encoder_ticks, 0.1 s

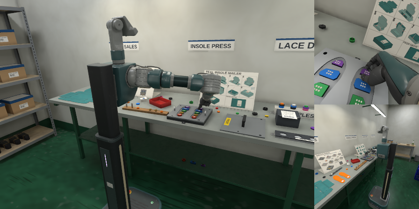R joints 74 75 -98 94 91 -25 24, 554 -325 39, 2 37 -93, 100 -2 1, 7, tips 15 31 124, 15 61 126, 7 45 63, -10 42 56, -22 41 51. Torso joints 721. Base. Camera -795 -733 603, 81 47 -35, 49 -87 -4
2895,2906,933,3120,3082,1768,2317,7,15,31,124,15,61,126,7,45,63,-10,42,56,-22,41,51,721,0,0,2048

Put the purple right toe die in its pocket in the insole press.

2894,2905,932,3119,3082,1768,2316,7,15,30,124,15,62,126,7,45,63,-10,41,56,-22,40,51,720,0,0,2048
